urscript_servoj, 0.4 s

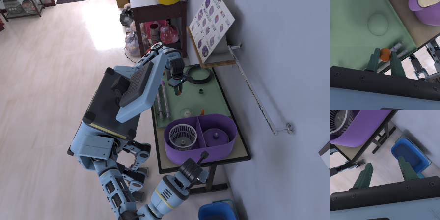R joints 117 55 -58 103 101 -97 -21, 523 -257 967, 12 35 -93, 95 -32 0, 60. L joints 121 70 -65 132 106 -101 28, 381 287 929, 3 -10 -99, -59 -80 6, 25. Torso joints 298. Base. Camera 511 -683 1959, -15 62 -77, 99 14 -7
servoj([2.0375, 0.9668, -1.0061, 1.8058, 1.7620, -1.6868, -0.3719]) # right
rq_move(116) # right
servoj([2.1159, 1.2255, -1.1331, 2.3057, 1.8439, -1.7700, 0.4876]) # left
rq_move(197) # left
set_torso([0.298])
set_base([0.000, 0.000, 0.0000])

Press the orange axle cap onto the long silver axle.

servoj([2.0430, 0.9662, -1.0036, 1.8044, 1.7651, -1.6908, -0.3707]) # right
servoj([2.2074, 0.8857, -1.1783, 2.2646, 1.8641, -1.7834, 0.7633]) # left
rq_move(255) # left
set_torso([0.296])
